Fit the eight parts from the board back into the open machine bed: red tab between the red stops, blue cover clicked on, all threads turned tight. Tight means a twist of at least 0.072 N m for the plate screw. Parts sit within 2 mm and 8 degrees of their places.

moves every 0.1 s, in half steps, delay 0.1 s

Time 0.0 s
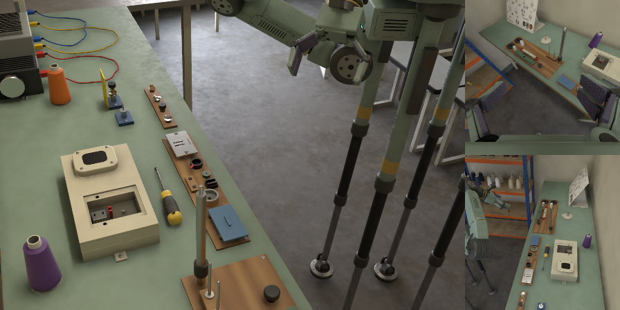C538 R547618467470564430411508546120e500612563

hold
B502503503
B509510511
B517520520
B523529528
B526534533
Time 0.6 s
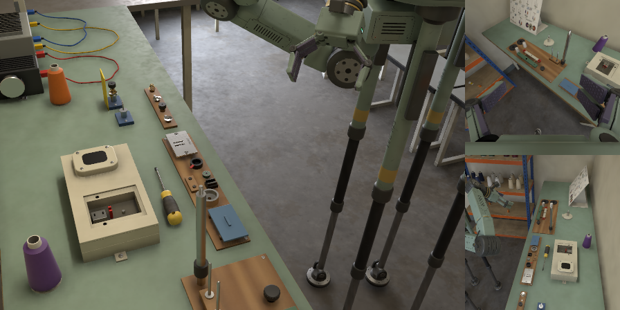C538 R546618459473564428410508542120e496612555

B527534534
B524529530
B518522523
B510512513
hold
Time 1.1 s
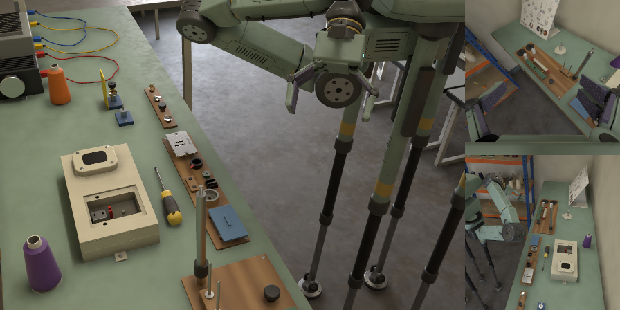C538 R544619433480564426406508532120e484612523

hold
hold
hold
hold
hold
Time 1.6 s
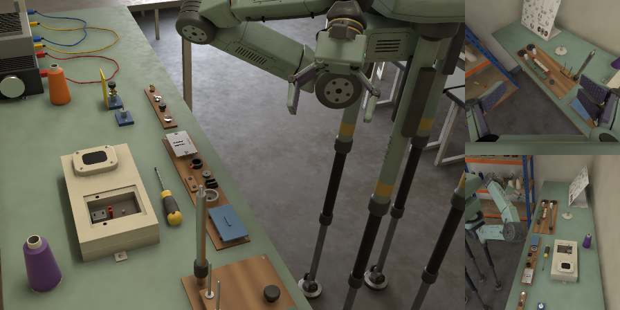C538 R545618433480564426406508532120e484612521

R493506505502500502490
R481516511505502503500
R465530522507504507500
R450544530512504510500
R435558540516506512500
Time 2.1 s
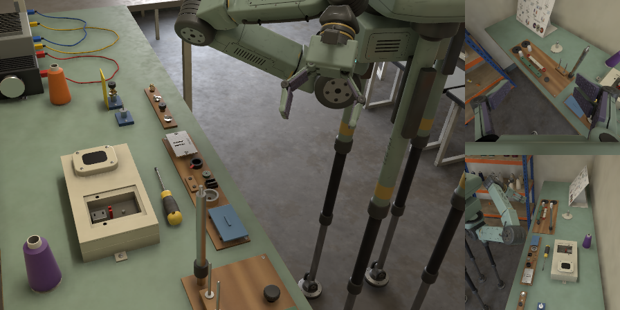C538 R539623436477566429406503534110e483615524

R425570548520506513500e489558558
R421576549524506510500e497554571
R419580551527504506500e513540593
R421580551531504501500
R425580550532502497500
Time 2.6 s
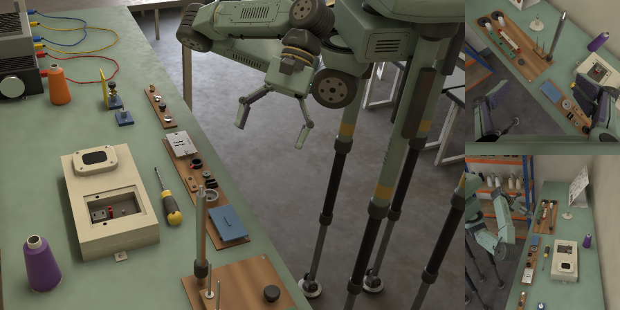C538 R519643449469577445408488537110e482628543

R426584548535502492500e520526566
R428586548538502486500e523510557
R432586547543500479500e516504536
R436588544544500473500e512492522
R445578537542500471500e503488504
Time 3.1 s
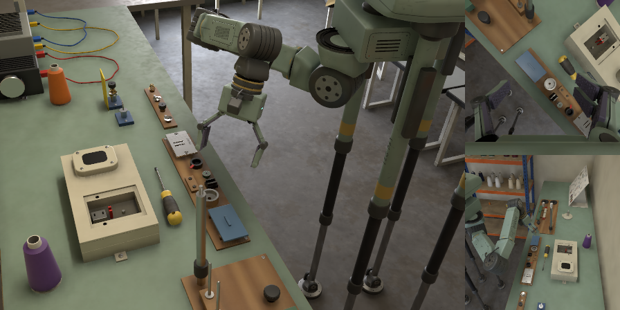C538 R500666462481595476406489532110e487636558

R460562529534500472500e498482490
R474544518525500480500e498476484
R484526513516500487500e500474490
R493510507507500495500e499490496
Re500498500
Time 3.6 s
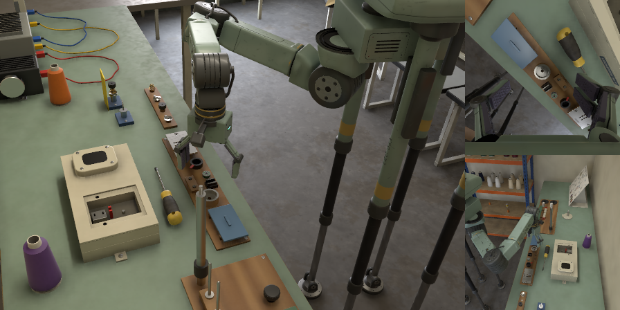C538 R492679468500600500405500531110e487632558

hold
hold
R500500498500490500460
R500504498500478500460
R500508500500460500460
R500512500500440500460e500502502
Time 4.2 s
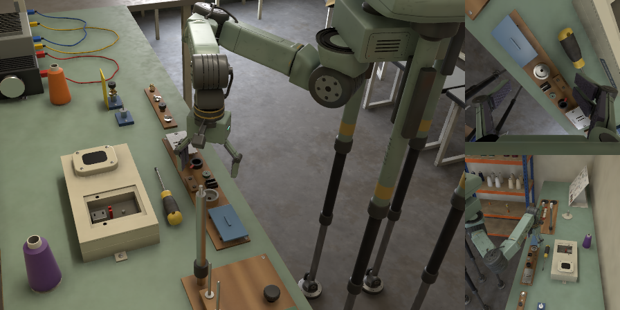C538 R491679468500600500403500523105e487632557

R502516500500420500460e502494502
R502518502500404502460
R500518502500400500500
R500520500500396500500
R500522500500394500500e500506502
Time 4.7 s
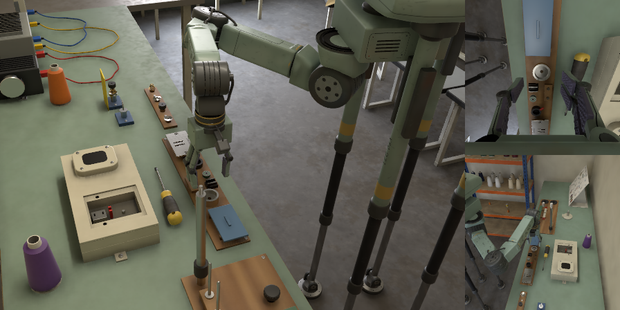C538 R492683468500600500412500452066e486636558

R502522500500392500500e502496502
R502520502500396500500
R502520500500398500500
R500522500500408500500
R500524500500420500500
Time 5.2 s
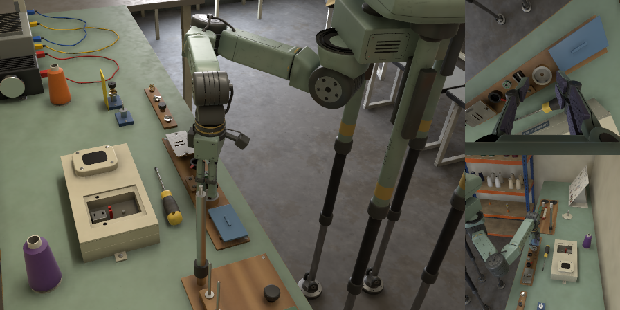C538 R492689468500600500490500400049e486640558

R500526500500442500500
R502526500500460500500
R500522500500480500500
R500516502
hold
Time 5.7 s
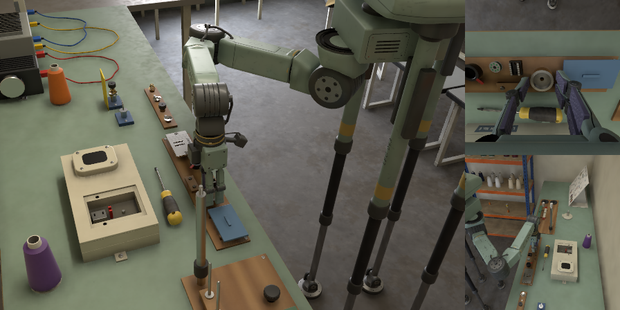C538 R492696468500600500538500407049e485646558

R500502500
hold
hold
R500500500500500500487
hold
hold
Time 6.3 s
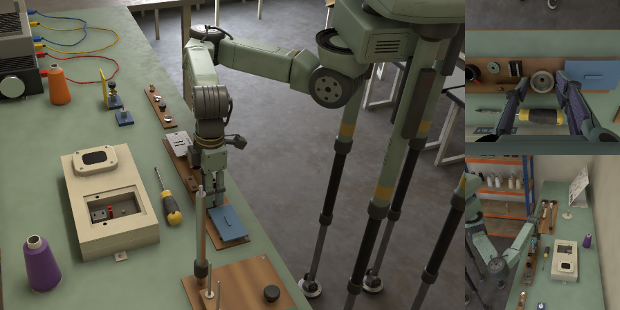C538 R492697468500600500537500407048e486647558

hold
hold
R500500500500500500492
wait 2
R500494500
R500484500
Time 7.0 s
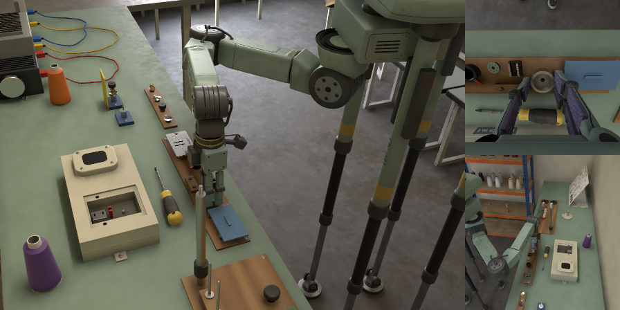C538 R492697468500600500537500407042e486647558

R498470500
R496456499e502456500
R483438493e503430495
R463426485
R433440472
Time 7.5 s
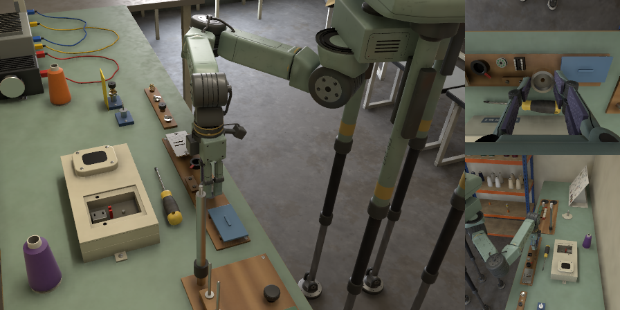C538 R490687468500600500538500407042e486638557

R409464462
R392482456
R390496456
R392506458499500504500
R394510458
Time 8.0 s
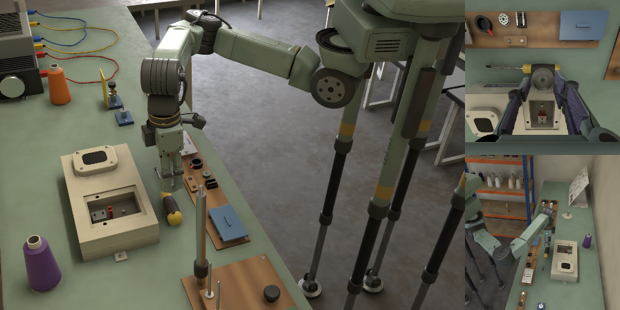C538 R467678459502600500538500407042e482633546

R414512465
R433512472
R454510481
R472508490
R487506496
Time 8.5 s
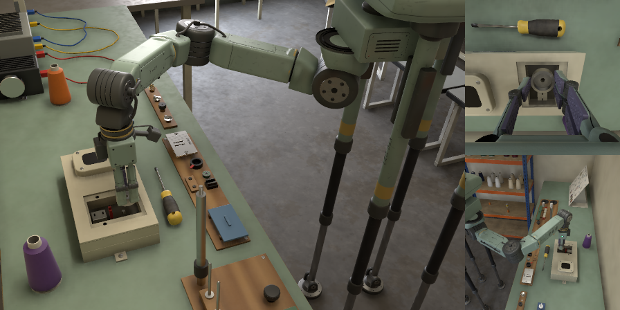C538 R446680450500600500537500407042e479634533

R496502499
hold
hold
R502510500
R502520500
R502530500
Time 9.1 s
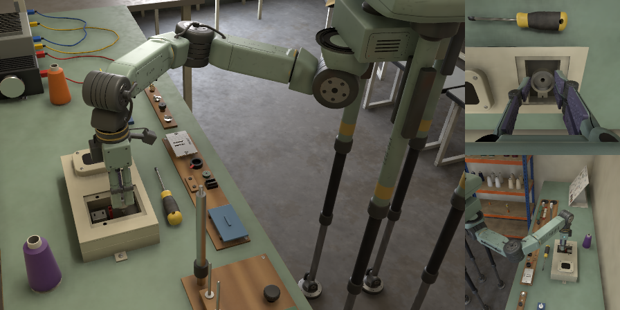C538 R445682450500600500538500407042e479635533

R502532500
R500528500
R500520502
R500514500
R500510500
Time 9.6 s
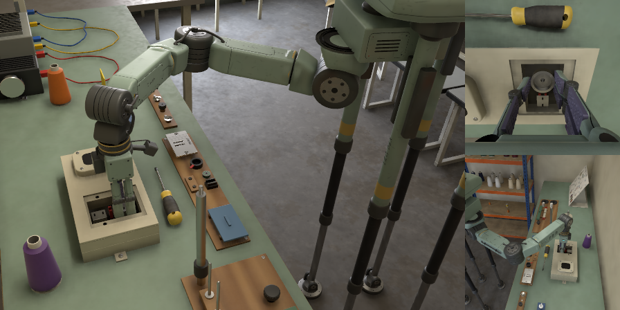C538 R445689450500600500537500407042e478638533

hold
hold
R500500500500498500510
R500500500500498500504
R500500500500500500500
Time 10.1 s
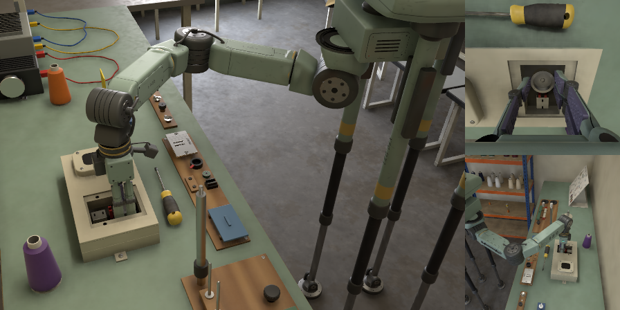C538 R445690450500600500538500408044e478639533

hold
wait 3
R500492500
R502480502500502502500
R505466509495512509500
R511458519489526518500
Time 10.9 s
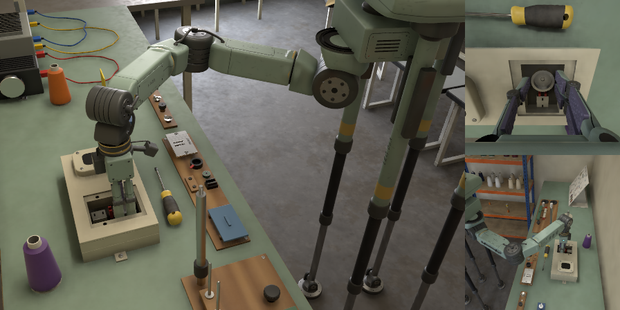C538 R445688450499600500537500407047e478638534

R519466531480544529500
R527478540472558539500e532494602
R532484548462564542500e543506617
R534484551454566542500e548518612
R539488555445568535500e553538603
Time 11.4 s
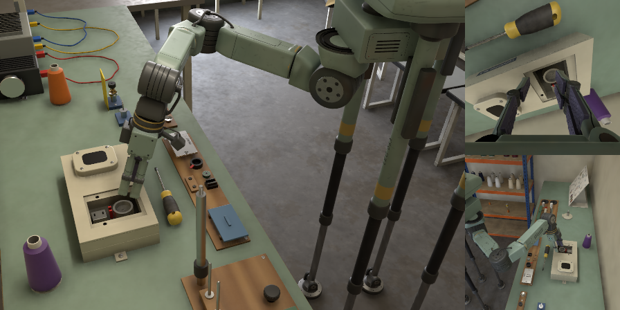C538 R451681459467594486498485401047e486635556

R541490558437572526500e556558597
R547494568434576508500e556574584
R554498577434582490500e558586572
R556508576442582467500e548576549
R552514571455578448500
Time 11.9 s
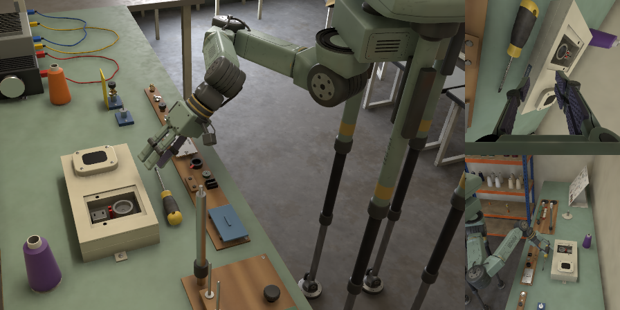C538 R463678476438574474447436445047e501651580

R549520565474572437500e517510516
R546522562487570431500e508462513
R543520556497568432500e506422513
R543520552502566437500e509418509
R538522547508560446500e509428505
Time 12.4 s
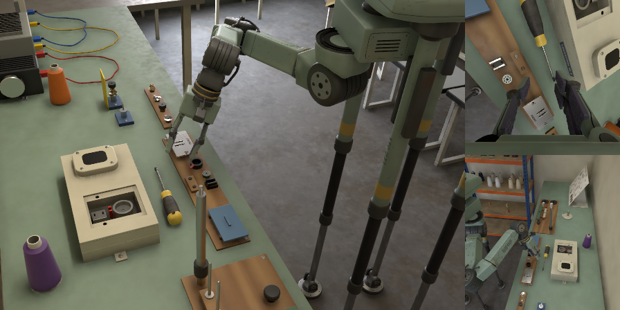C538 R476683493469594488405470511047e507650586

R530526540511552454500
R518528524508534472500
R510530513506518485500
R505518505
hold
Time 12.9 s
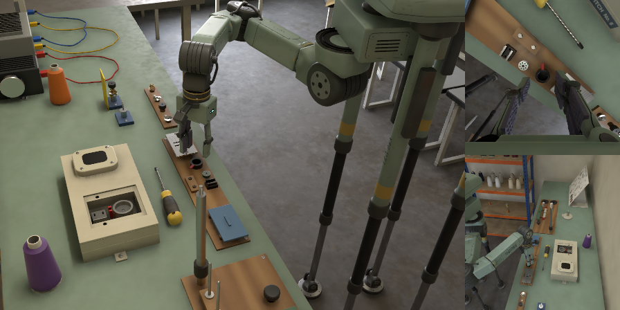C538 R483690501499600500412500547047e508642587

hold
hold
R500510500500500500493
R500520500500498500500
R500528500
R500532500
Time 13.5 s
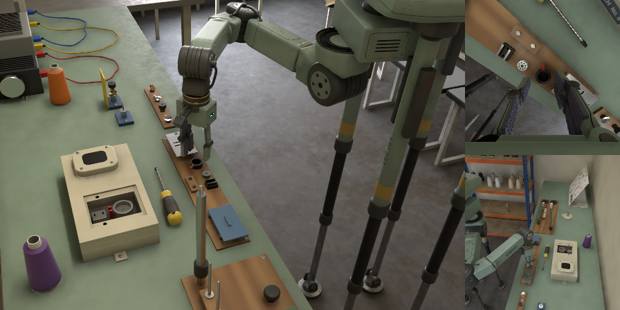C538 R483692502500600500412500547042e508643587

R500526500
R500514500
R500510500500498500500
hold
hold
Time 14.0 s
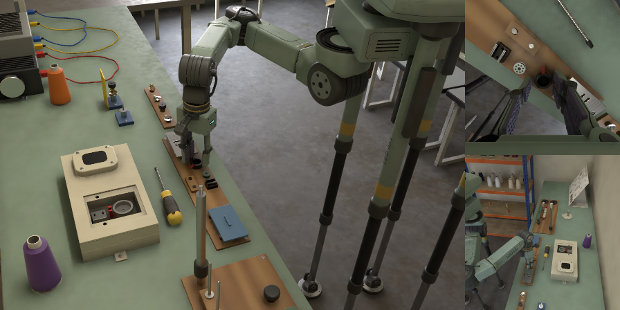C538 R483697502500600501411499546039e508645587

hold
R502498500
R502490500
R500478500
R498468500
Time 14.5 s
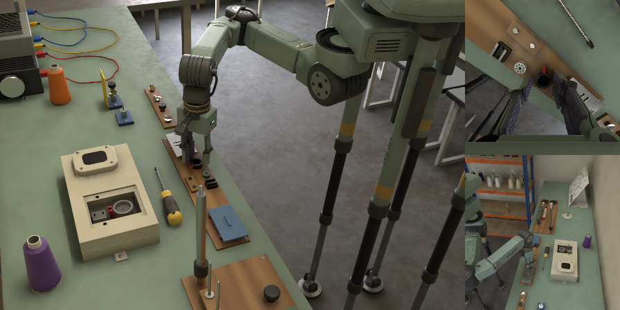C538 R483696501500600501411499546040e508645587

R500470500
R500480500
R500490500
hold
hold
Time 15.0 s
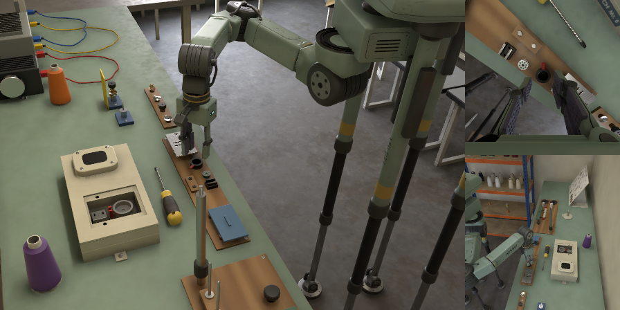C538 R483690502500600500411500546040e508642587

hold
R500510500
R500520500
R500528500
R500532500
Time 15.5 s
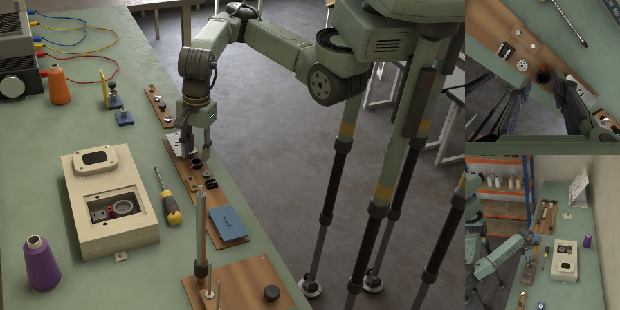C538 R483693502500600500411500546040e508642587

R500526500
R500516500
hold
hold
hold
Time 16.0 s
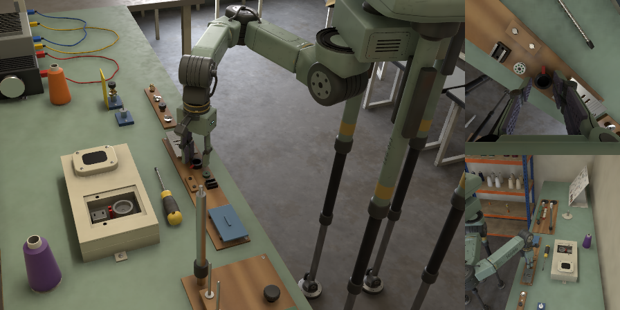C538 R483697501500600501411499546039e508645587

hold
R500500500
R500492500
R500480500
R500468500
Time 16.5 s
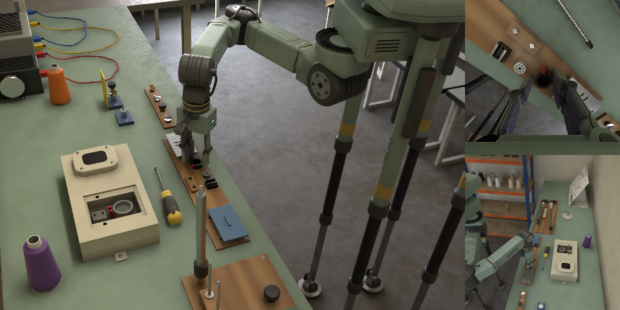C538 R483696501500600501411500546040e508644587

R502468500
R500478500
hold
hold
R500500500
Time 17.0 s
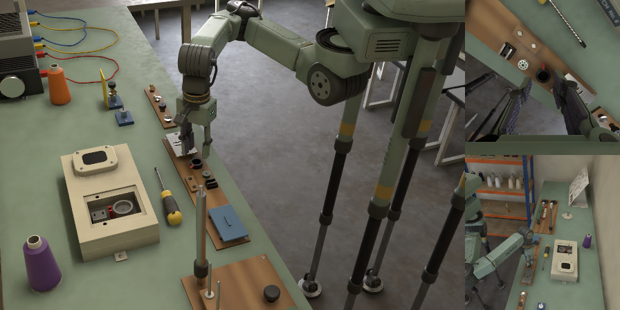C538 R483690502500600500411500546040e508641587

hold
R500502500
R500510500
R500520500
R500528500
R500530500500502500500
R500524500
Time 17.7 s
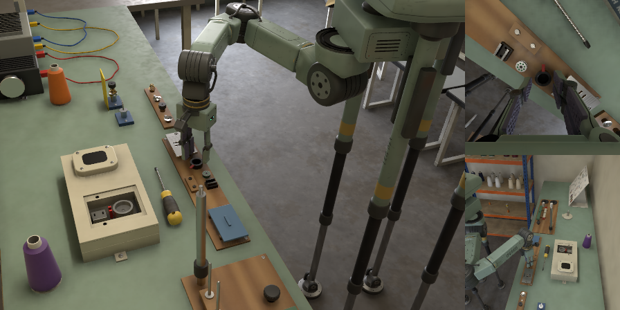C538 R483695502500600500411500546040e508643587

R502516500e500518502
Re500516502
R500508500
hold
R500506500498500498500
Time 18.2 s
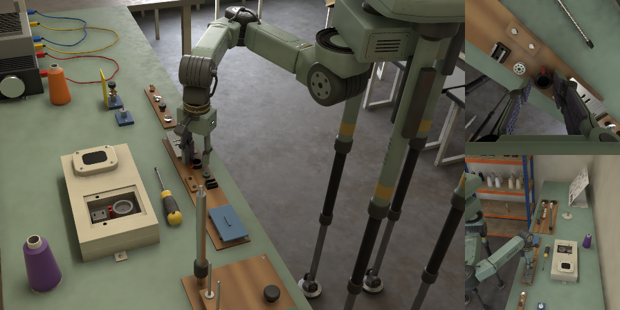C538 R483697501499600501411499546040e508645587

hold
hold
hold
R500500500
R500490500
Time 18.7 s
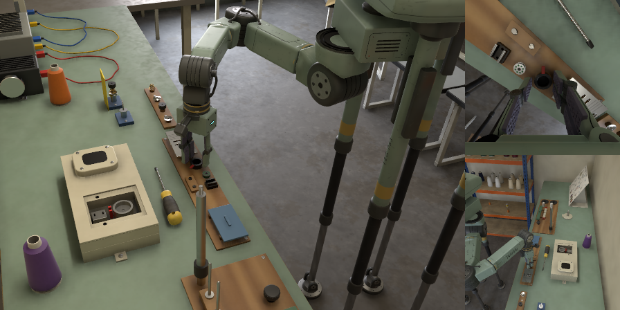C538 R483697501499600501411499546040e508646587

R500478500
R500468500
R500472500
R500482500
R500490500
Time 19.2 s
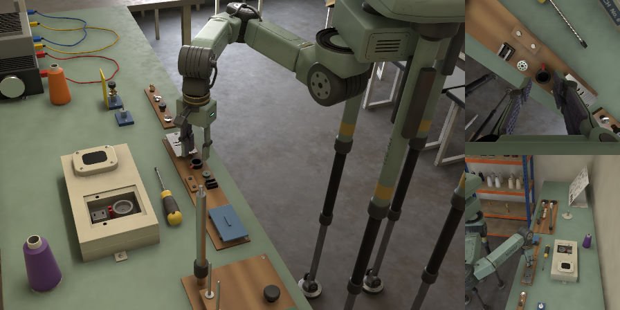C538 R483691501500600500411500546040e508643587

hold
hold
hold
R500510500
R500520500
R500530500
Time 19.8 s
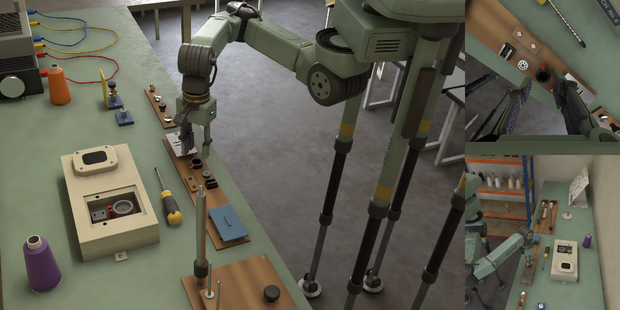C538 R483691501500600500411500546040e508642587

R500532500
R502526500
R502516500
hold
hold
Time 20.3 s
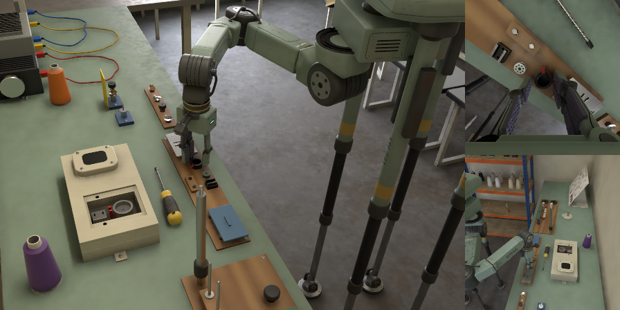C538 R483697501500600500411500546040e508645588

hold
hold
R500498502
R500490502
R500478500
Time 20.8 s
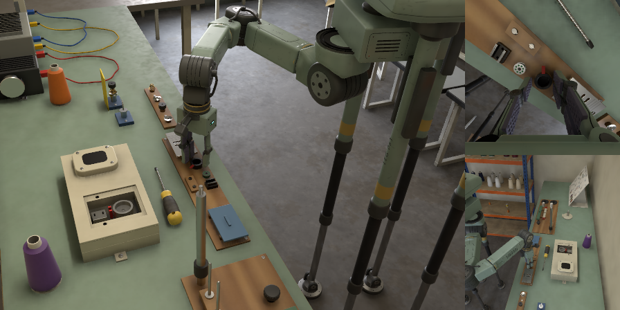C538 R483697502500600500411499546040e508645587

R500468500
R500472500
R500482500
R500490500
hold
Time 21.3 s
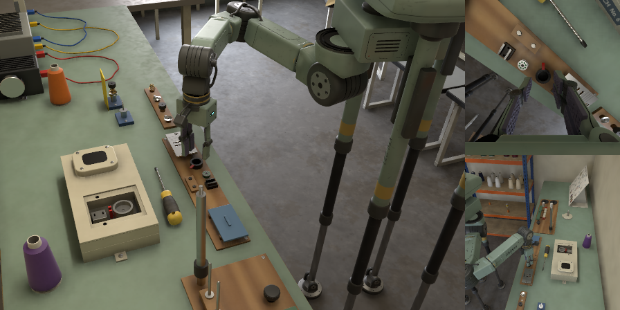C538 R483691502500600500411500546040e509642587

hold
R500500500
R500502500
R500510500
R500520500
R500528500
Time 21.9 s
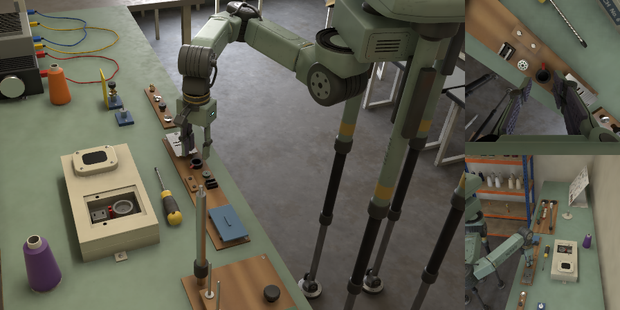C538 R483692502500600500411500546040e509642587

R500530498
R500526498
R500516500
hold
hold
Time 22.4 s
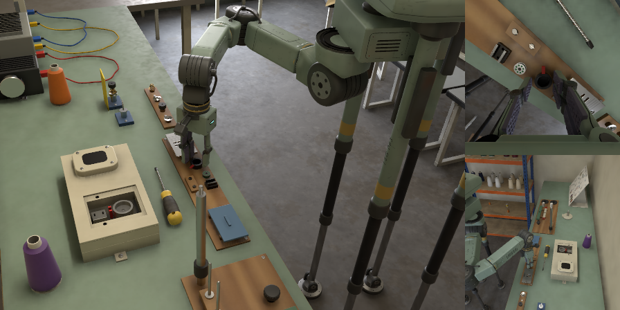C538 R483697501500600500411500546040e508645588

hold
hold
R500498500
R500490502
R500476502
R500466500
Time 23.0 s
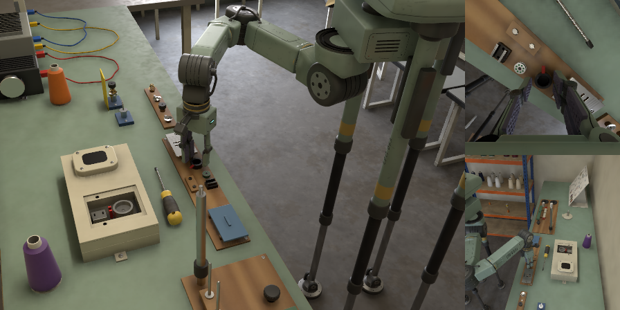C538 R483696502500600500411500546040e509645588

R500470498
R500482500
R500490500
hold
hold
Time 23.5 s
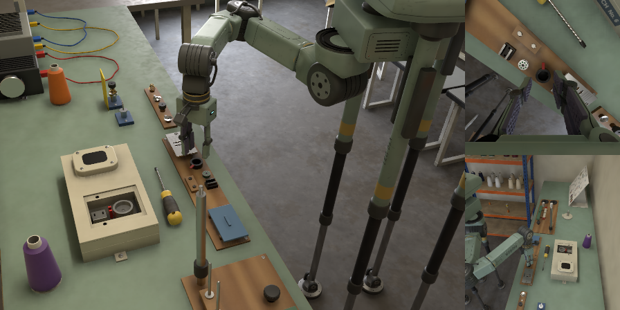C538 R483690501500600500411500546040e509641587

hold
R500510500
R500520500
R500530500
R500532500
R500524500
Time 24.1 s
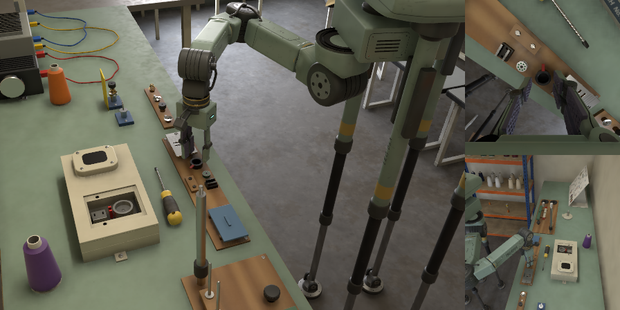C538 R483694501500600500411500546040e509643587

R500514500
R500510500
hold
hold
hold
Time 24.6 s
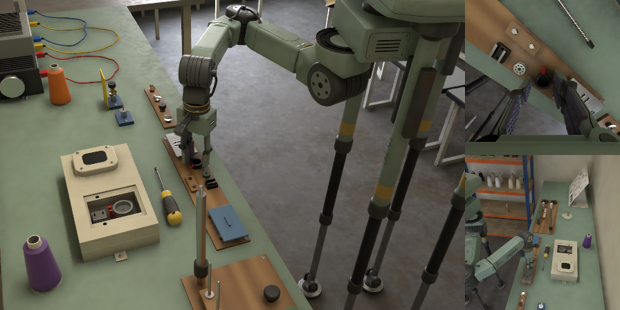C538 R483697501500600500411500546040e508644587

R500498500e500506498
R500490500e500506500
R500476500
R500466500
R500470500
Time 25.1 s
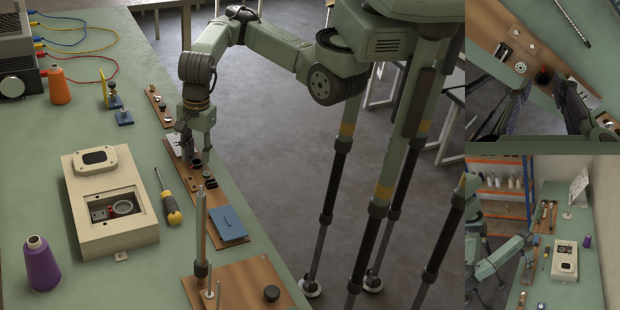C538 R483694501500600500411500546040e508644587

R500480500
hold
R500498500
hold
hold
R500510500
